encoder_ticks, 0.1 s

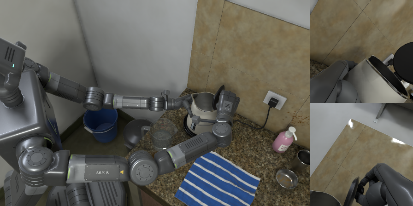R joints 74 20 -39 32 122 -50 -71, 746 -150 287, 43 62 -65, 48 45 75, 3, tips 14 33 124, 16 57 126, 7 45 62, -10 43 55, -22 42 51. L joints 44 -9 -29 49 -31 -11 127, 713 -81 131, 54 -83 -17, -84 -54 -2, 96, tips 17 26 117, 21 -110 122, 5 -111 124, -12 -112 118, -28 -104 102. Torso joints 334. Camera 227 -681 1139, 23 57 -79, 92 -39 -1
2891,2271,1603,2407,3438,1478,1235,3,14,33,124,16,57,126,7,45,62,-10,43,55,-22,42,51,2548,1944,1723,2601,1699,1922,3497,96,17,26,117,21,-110,122,5,-111,124,-12,-112,118,-28,-104,102,334

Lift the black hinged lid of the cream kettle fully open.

2889,2268,1604,2403,3439,1478,1232,4,14,32,124,16,58,126,6,45,62,-10,44,55,-21,41,51,2550,1944,1722,2597,1701,1922,3498,96,17,26,116,21,-111,121,4,-113,123,-12,-113,117,-27,-105,101,334
